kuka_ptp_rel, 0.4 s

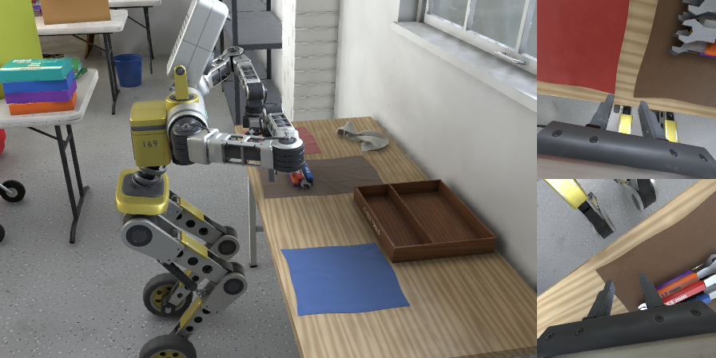R joints 93 34 -90 126 -87 90 -67, 318 -82 59, 0 0 -100, 35 94 0, 43. L joints 107 49 -104 137 98 -82 82, 291 151 63, 0 0 -100, -7 -100 0, 43. Torso joints 220. Base. Camera 51 -1626 866, 14 87 -47, 99 -16 0

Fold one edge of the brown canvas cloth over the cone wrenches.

R: PTP_REL {A1 -1.02, A2 3.49, A3 -2.27, A4 5.59, A5 -2.53, A6 -1.70, A7 -12.98}
R: GRIP(45.9)
L: PTP_REL {A1 -2.35, A2 -10.06, A3 -1.39, A4 -3.08, A5 -3.10, A6 3.41, A7 10.12}
L: GRIP(46.0)
